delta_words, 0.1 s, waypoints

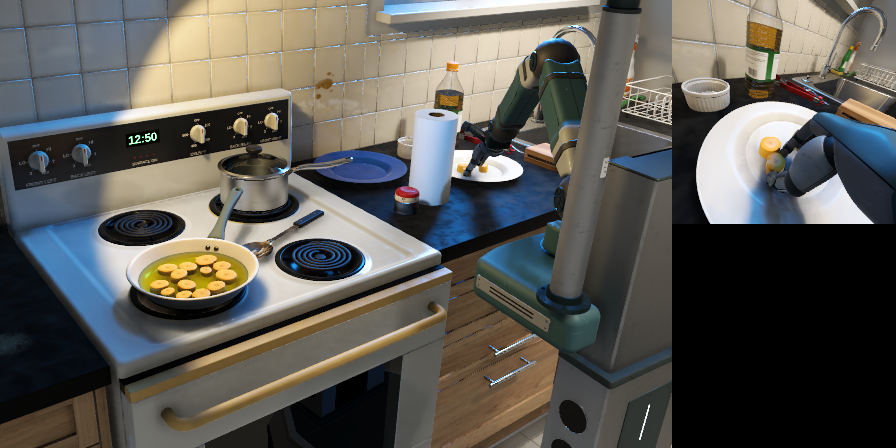R 414 706 1931, -41 88 22, 47 0 88, 13, tips 15 27 124, 15 65 125, 7 44 68. Base. Camera 725, 2 42 91, 100 -4 0

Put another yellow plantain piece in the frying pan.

R right 1 close 13t501508498i501493498m500500498 B500500500
